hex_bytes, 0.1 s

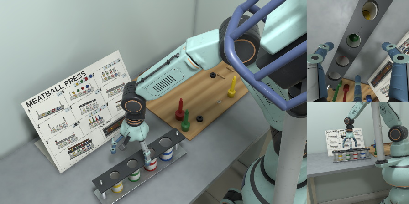R -70 1003 729, -4 100 -1, -62 -1 78, 129, tips 0 -72 147, 62 36 148, -63 36 147. Base. Camera 1128, 0 73 69, 100 0 0

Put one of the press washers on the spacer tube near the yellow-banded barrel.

75A86B7968048047723148008357FD7C27D480384A7E2803800800800
